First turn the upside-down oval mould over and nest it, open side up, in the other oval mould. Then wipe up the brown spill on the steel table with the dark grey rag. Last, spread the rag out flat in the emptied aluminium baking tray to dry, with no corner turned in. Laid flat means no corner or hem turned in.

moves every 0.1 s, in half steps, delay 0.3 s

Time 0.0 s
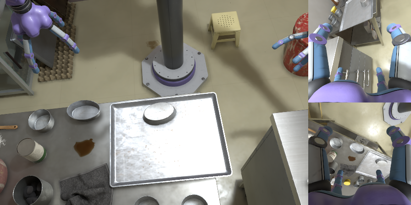C562 R385689417500600500597500475195t500390679i609500679m500609679r391500679 L619735414429554454441489580195t500610679i610500679m500390679r390500679

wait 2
R500502496498500498500
R503504492496498496500
R505506489495498491500
R508508483493496487500
R509512477490496485500
R509514473488496483500
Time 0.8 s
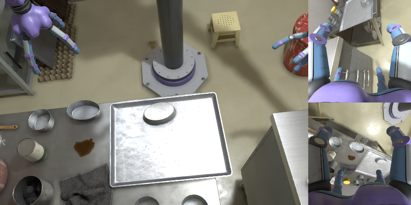C562 R385689415502600498597497476195t500390679i609500679m500609679r391500679 L619735414429553454441489580195t500610679i610500679m500390679r390500679

R512514469484496478500
R512512463482496478500
R513514459481496476500
R513514455477496475500
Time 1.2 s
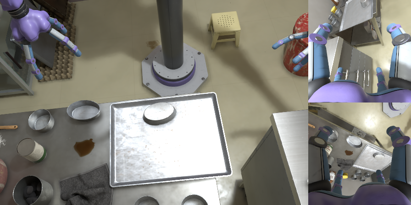C562 R388692410514599491597484479195t500390679i609500679m500609679r391500679 L619735414429553454441489580195t500610679i610500679m500390679r390500679

R513514453475496473500
R514512451473498473500
R512512447473500475500
R510512447471502475500
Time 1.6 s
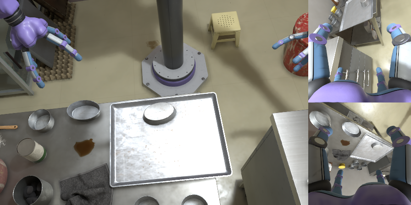C562 R391694401532592478592464487195t500390679i609500679m500609679r391500679 L619735414429553454441489580195t500610679i610500679m500390679r390500679

R506510446471504475500
R504510446470506477500
R502512448472508479500
R500512450472510479500
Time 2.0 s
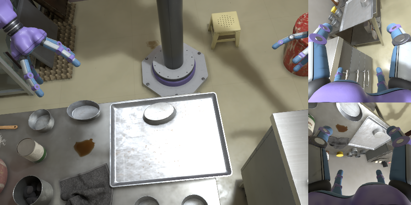C562 R394696390549578461584445496195t500390679i609500679m500609679r391500679 L619735414429553454441489580195t500610679i610500679m500390679r390500679

R499512454474512479500
R495514457476512483500
R494514461478512485500
R494516465479514486500
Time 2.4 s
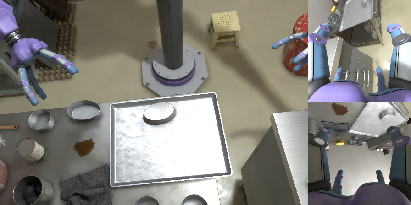C562 R394698379557560444574433504195t500390679i609500679m500609679r391500679 L619735414429553454441489580195t500610679i610500679m500390679r390500679

R495516469483512488500
R495516473485512490500
R497514477489510491500
R496512483491510493500
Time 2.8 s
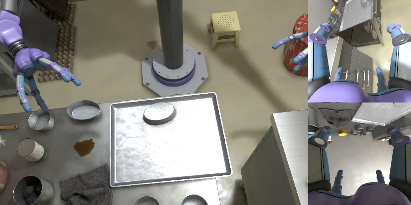C562 R393700370558544431566426509195t500390679i609500679m500609679r391500679 L619735414429553454441489580195t500610679i610500679m500390679r390500679

R498510486493508495500
R499508492494506497500
R498504496
hold
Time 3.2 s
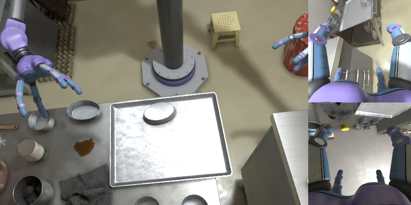C562 R392703366555534424563423510195t500390679i609500679m500609679r391500679 L619735414429554454441489580195t500610679i610500679m500390679r390500679

R500500498
hold
R500500500
Rt500503500i497500500m500497500r503500500 Lt500496500i496500500m500504500r504500500
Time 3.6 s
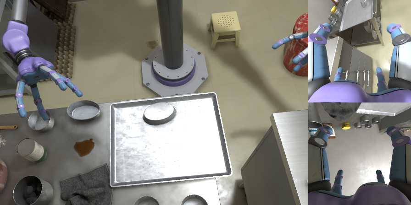C562 R392704365554532422562422511195t500390679i609500679m500609679r391500679 L619735414429553454441489580195t500610679i610500679m500390679r390500679

R510496497492502497500t500512500i488500500m500488500r512500500 L492500501500500502500t500488500i488500500m500512500r512500500
R523490491481506494500 L484502502499502506500t500488500i488500500m500512500r512500500
R532484485471512491500t500509500i489500500m500489500r511500500 L471504505499504508500t500491500i489500500m500511500r511500500
R533478480467520490500t500506500i489500500m500489500r511500500 L463504506499504510500t500495500i489500500m500511500r511500500
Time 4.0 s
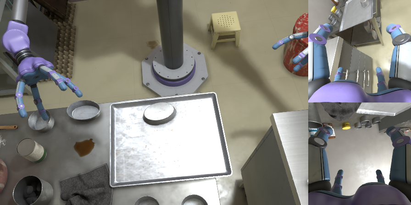C562 R392703364554532422562422511194t500393679i607500679m500607679r393500679 L618735414429553454441489580194t500607679i607500679m500393679r393500679

R527480479469526490500t500505500i489500500m500489500r511500500 L459502507499504512500t500495500i489500500m500511500r511500500
R518486480475530493500t500506500i489500500m500489500r511500500 L463502506499504512500t500494500i489500500m500511500r511500500
R512494483482528496500t500507500i491500500m500491500r509500500 L471502505499502510500t500493500i489500500m500511500r511500500
R509498491492520499500t500508500i496500500m500496500r504500500 L481500504499502506500t500492500i489500500m500511500r511500500
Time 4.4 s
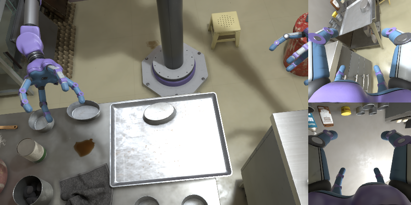C562 R398699361546511412559422521165t500406679i591500679m500591679r409500679 L612735415425549456443486581165t500594679i591500679m500409679r409500679

R505500494496512500500t500508500i497500500m500497500r503500500 L490500503500502504500t500492500i489500500m500511500r511500500
R503498494496510500500t500499500i496500500m500496500r504500500 L490500503500502504500t500491500i495500500m500505500r505500500
R503498494496510500500t500506500i483500499m500483499r517500499 L490500503t500491500i495500500m500505500r505500500
R502500496498510500500t500504500i499500500m500499500r501500500 L490500503500500504500t500491500i496500500m500504500r504500500
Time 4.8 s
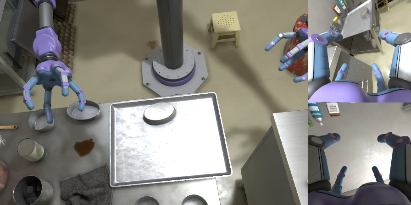C562 R400697358530501405561423519147t500415679i582500679m500582679r418500679 L606735416421544457446483582142t500585679i577500679m500423679r423500679

R502504496500508500500t500511500i491500500m500491500r509500500 L492500503t500503500i499500500m500501500r501500500
R505504494500508500500t500500499i508500500m500508500r492500500 L492500501500502504500t500496500i488500499m500512499r512500499
R505500494500510500500 L492500501i498500500m500502500r502500500
R509502493504516500500t500496500 L483500504499502506500t500496500
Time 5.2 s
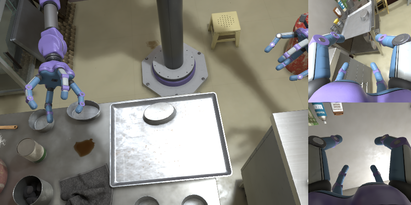C562 R400697357524499403562423516133t500421679i574500679m500574679r426500679 L604735417420541457446482582125t500574679i571500679m500429679r429500679

R515510490508524503500 L473500507499502508500t500497499i504500500m500496500r496500500
R526518487514526504500 L467500508499502512500t500498500
R538524486520524504500 L463500510498504514500
R549528490528520505500 L460498514498504514500
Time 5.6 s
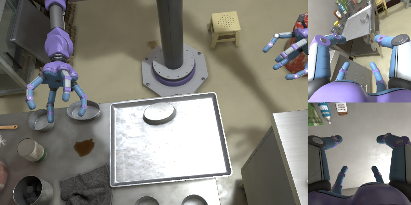C562 R401698355514501401563423508139t500420679i579500679m500579679r421500679 L601735418418538458448480583119t500572679i568500679m500432679r432500679

R564528489532514506500 L460496512498504514500
R574528490536508504500 L460496514498504514500
R585530494540502504500 L462496514498504516500
R593532496542496505500 L464496514498504516500
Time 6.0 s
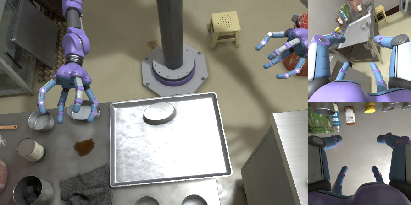C562 R410704352498517401566426486140t500420679i579500679m500579679r421500679 L593734420414530459452477585119t500570679i569500679m500431679r431500679

R599534499544490505500 L464494514498504516500
R602538502546486503500 L464492514498504514500
R602542507546484501500 L466494516500504514500
R601546513546484501500 L468492517500504516500
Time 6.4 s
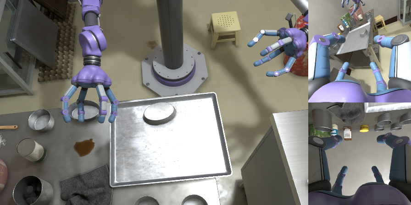C562 R426710352496540409568434468140t500420679i579500679m500579679r421500679 L585733423410521461456473586119t500570679i569500679m500431679r431500679

R594552521546484503500 L468492516498504516500
R587556528546486503500 L468492517498504516500
R581562535546486503500 L470490517498504514500
R576566543546488505500 L470490517498504514500
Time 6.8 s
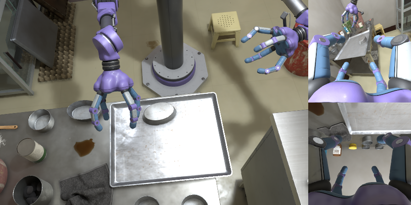C562 R450722354505571430574450455140t500420679i579500679m500580679r420500679 L577731426407510464462468587119t500570679i569500679m500431679r431500679

R567570550548490505500 L472490517498502516500
R558572557548492505500 L472490517498502516500
R549576564547492507500 L474490519498504516500
R541572565543494509500 L476488517498504514500
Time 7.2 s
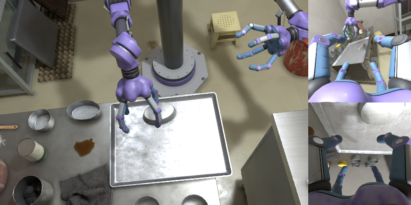C562 R468736364508590457580469449140t500420679i579500679m500580679r420500679 L570729430406499466468466588119t500570679i569500679m500431679r431500679

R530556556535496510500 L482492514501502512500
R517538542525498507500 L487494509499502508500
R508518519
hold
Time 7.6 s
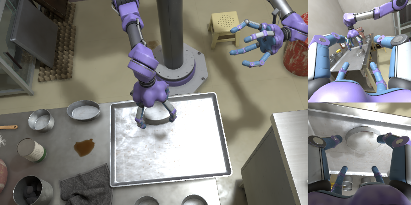C562 R478752378504599489584491447140t500420679i579500679m500580679r420500679 L565726434406489467473463589119t500570679i569500679m500431679r431500679

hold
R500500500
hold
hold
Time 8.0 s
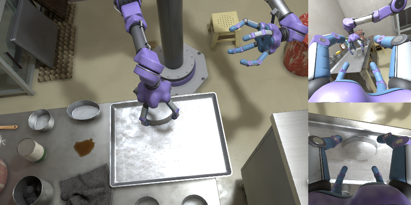C562 R479755382502600496584497447140t500420679i579500679m500580679r420500679 L564725434406487468475463590119t500570679i569500679m500431679r431500679

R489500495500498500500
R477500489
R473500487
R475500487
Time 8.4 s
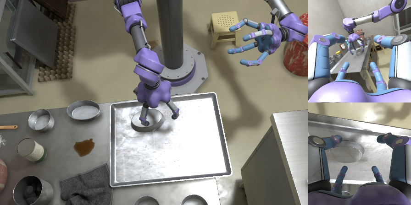C562 R479755382502600496585497447140t500420679i579500679m500580679r420500679 L564725434406487468475463590119t500570679i569500679m500431679r431500679

R485498492
hold
R500500500
hold
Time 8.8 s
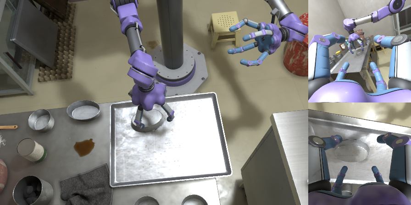C562 R474755379502600497585497447140t500420679i579500679m500580679r420500679 L564725434406487468475463590119t500570679i569500679m500431679r431500679

hold
hold
R487500492
R474500485
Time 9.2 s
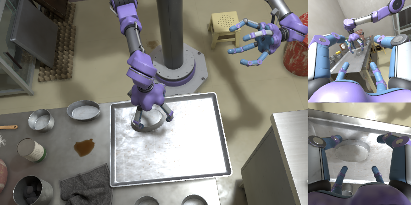C562 R473755379502600497585497447140t500420679i579500679m500580679r420500679 L564725434406487468475463590119t500570679i569500679m500431679r431500679

R468498480
R470498482
R481500490
hold
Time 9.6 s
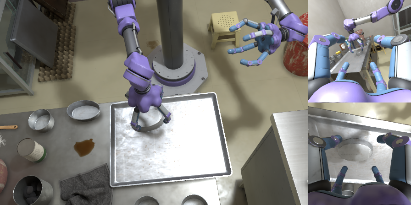C562 R470755377502600497585497447140t500420679i579500679m500580679r420500679 L564725434406487468475463590119t500570679i569500679m500431679r431500679

hold
hold
R500506500500502502500t500506500i495500500m500495500r505500500
R500514498
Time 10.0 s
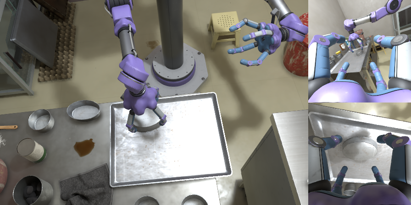C562 R466755375502600497585497447140t500420679i579500679m500580679r420500679 L564725434406487468475463590119t500570679i569500679m500431679r431500679

R500524498500502500500i495500500m500495500r505500500
R498532498500502500500t500505500i495500500m500495500r505500500
R498532498500502500500i495500500m500495500r505500500
R500528498t500504500i495500500m500495500r505500500
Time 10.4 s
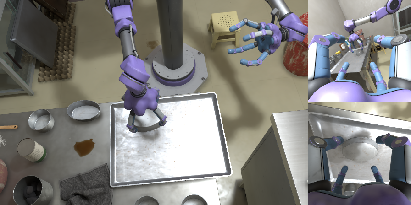C562 R467757375501600497584497447131t500425679i576500679m500576679r424500679 L564725434406487468475463590119t500570679i569500679m500431679r431500679

R500520500t500504500i495500500m500495500r505500500
R500514500t500505500i495500500m500495500r505500500
Rt500505500i495500500m500495500r505500500
R500502500t500505500i495500500m500495500r505500500
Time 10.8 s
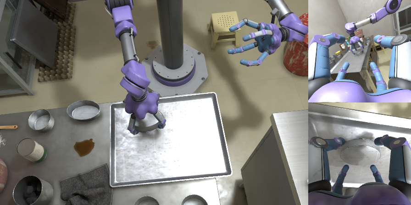C562 R466763375501600497584498446121t500430679i571500679m500571679r429500679 L564725434406487468475463590119t500570679i569500679m500431679r431500679

Rt500505500i495500500m500495500r505500500
Rt500505500i495500500m500495500r505500500
Rt500505500i495500500m500495500r505500500
Rt500505500i495500500m500495500r505500500
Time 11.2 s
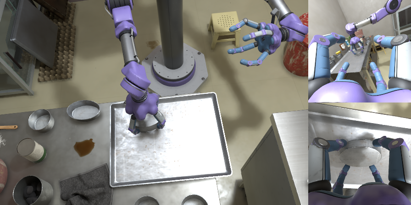C562 R466765375501600497584497446108t500436679i564500679m500564679r436500679 L564725434406487468475463590119t500570679i569500679m500431679r431500679

Rt500501500i498500500m500498500r502500500
Rt500506498i491500498m500491498r508500498
Rt500511497i484500496m500484496r515500496
Rt500514496i480500495m500480495r519500495
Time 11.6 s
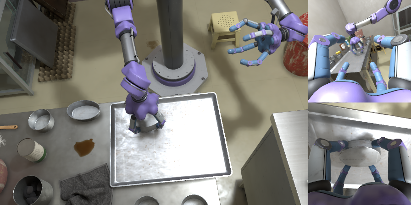C562 R466765375501600497584497446101t500441679i561500679m500561679r439500679 L564725434406487468475463590119t500570679i569500679m500431679r431500679

Rt500513497m501481496
Ri482501496
Rr518499496
hold
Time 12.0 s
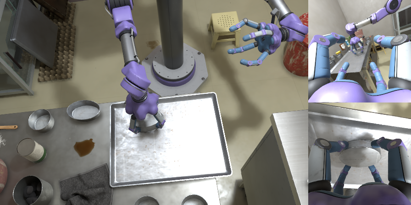C562 R466765375501600497584497446098t500442678i560499678m499560678r441500678 L564725434406487468475463590119t500570679i569500679m500431679r431500679

R500498500 Lt500494500i494500500m500506500r506500500
R500490502 L496500500t500488500i488500500m500512500r512500500
R500480504 L492500499t500488500i488500500m500512500r512500500
R500464504 L486500496t500487500i488500500m500512500r512500500
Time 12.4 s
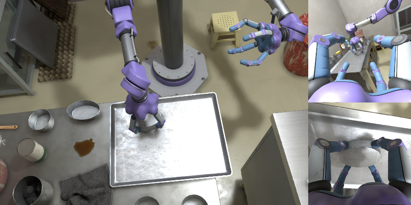C562 R466765375501600497584497446098t500442678i560500678m500560678r441501678 L564725434406487468475463590119t500570679i569500679m500431679r431500679

R501450506502500496500 L483500494t500487500i488500500m500512500r512500500
R509446511505502491500 L483498494t500487500i488500500m500512500r512500500
R516450516508504483500 L483498494502500500500t500494500i489500500m500511500r511500500
R524454519511504475500 L483500494t500495500i495500500m500505500r505500500
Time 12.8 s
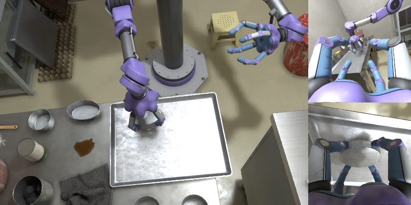C562 R466759376501600496584497446098t500442678i560499678m500560678r441501678 L562726434406487468475463590088t500553679i555500679m500445679r445500679

R530460521514504467500 L483500494t500497499i498500499m500502499r502500499
R532462524516506466500 L483498494t500493498i493500498m500507498r507500498
R533464526518506466500i482502496r518498496 L483498494t500499500i498500500m500502500r502500500
R533464526516506466500 L483498494t500501501i500500501m500500501r500500501
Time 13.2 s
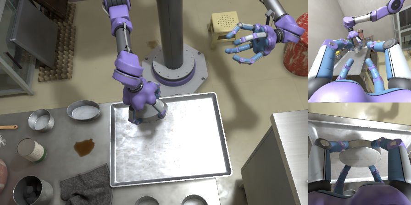C562 R471749379515599502581488443098t500442678i560499678m500560678r441501678 L558725433406487468475462589066t500543679i544500679m500457679r457500679

R534464524516506464500 L483498494t500503501
R535464526516506464500 L483498494
R533466526516506464500 L483498494
R533466526516504464500 L483498494
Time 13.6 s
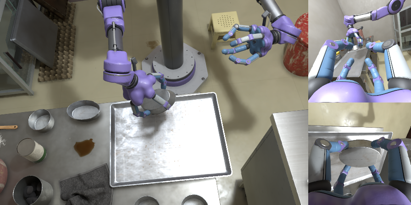C562 R479741385539591511574476438098t500442678i560500678m499560678r441500678 L554725431406487468475462589062t500541679i541500679m500459679r459500679

R534464524516504464500 L483498494
R536464524516506464500 L483498494
R535466526516506466500 L483498494
R533466526516506466500 L483496494
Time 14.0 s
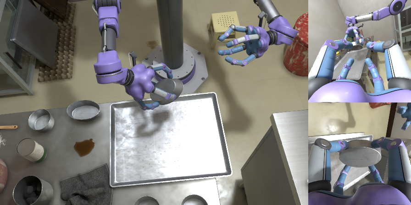C562 R486734390559579517565466432098t500442678i560500678m499560678r441500678 L551724430406487468475462589064t500542679i542500679m500458679r458500679

R533466526516506466500 L483496494
R533466526514506465500 L483496494
R535466526514504463500 L485498494
R535468526514504463500 L485496494
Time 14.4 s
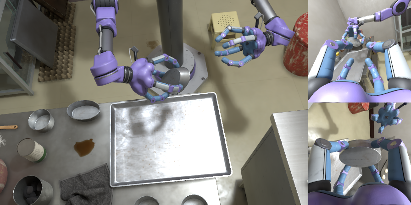C562 R495724397579557522551459424098t500442678i560500678m499560678r441500678 L547724429406487468475462589064t500542679i542500679m500458679r458500679

R537466526516506466500 L483496494
R537466526516506466500 L483496494
R535468526514506465500i482503496m502481496 L483496494
R535468526514506465500 L483496494
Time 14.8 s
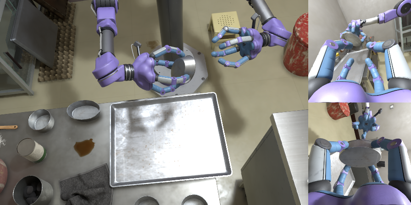C562 R503716402592532524537456418098t500442678i560500678m499560678r441500678 L543723427406487468475462589064t500542679i542500679m500458679r458500679

R535468526514506465500 L482496496
R532472524514504469500 L485496494
R526476521511504475500 L485496494
R521482514508502481500 L487496494
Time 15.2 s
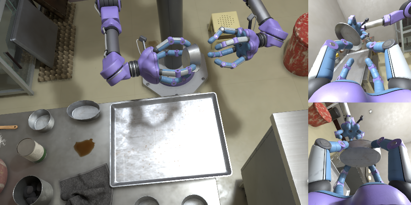C562 R511708408598506521522458412098t500442678i560500678m499560678r441500678 L539722426406487468475462589064t500542679i542500679m500458679r458500679

R513488510505502489500 L490498497
L494498497
R502498502500500498500
R500500500 L500500500
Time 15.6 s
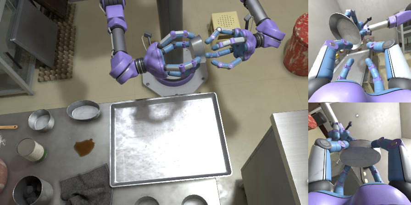C562 R516703412598489519513462409098t500442678i560500678m499560678r441500678 L536722425406487468475462589064t500542679i542500679m500458679r458500679

hold
Lt500494500i495500500m500505500r505500500
L494498497
L487496494500502502500t500494500i495500500m500505500r505500500
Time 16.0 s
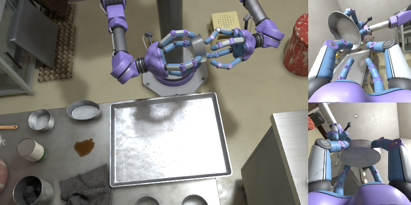C562 R517702412597487518512462408098t500442678i560500678m499560678r441500678 L536721425406487468475462589064t500542679i542500679m500458679r458500679

L477494489500504502500t500494500i495500500m500505500r505500500
Rm503481496 L471494487502506502500t500494500i495500500m500505500r505500500
L467494486t500494500i495500500m500505500r505500500
L467494488502502500500t500494500i495500500m500505500r505500500
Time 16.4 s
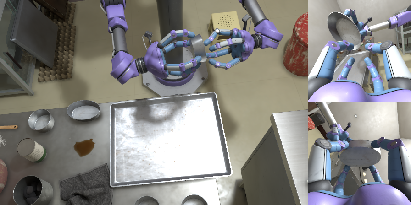C562 R516702412597487518512462408098t500442678i560500678m499560678r441500678 L534721424406486469476462589052t500535679i537500679m500463679r463500679

L475494491t500494500i495500500m500505500r505500500
L481494494t500494500i494500500m500506500r506500500
L489496495500500500500t500494500i494500500m500506500r506500500
L494496497t500494500i494500500m500506500r506500500
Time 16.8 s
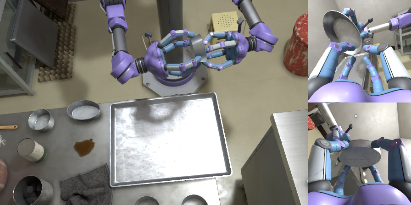C562 R516702412597487518512462408098t500442678i560500678m500560678r441500678 L528720422405486471479461590040t500528679i531500679m500469679r469500679

Lt500494500i494500500m500506500r506500500
Lt500500499i494500499m500506499r506500499
Li494500500m500506500r506500500
Li494500500m500501500r506500500
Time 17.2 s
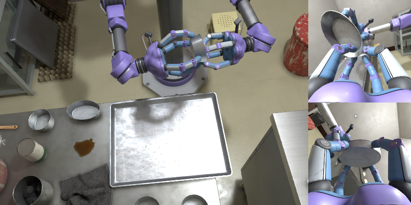C562 R516702412597487518512462408098t500442678i560500678m500560678r441501678 L525719421405486471479461590024t500520680i524500679m500476679r476500679

Li495500500r505500500
Li494500499r506500499
Li494500499r506500499
Li494500500r506500500
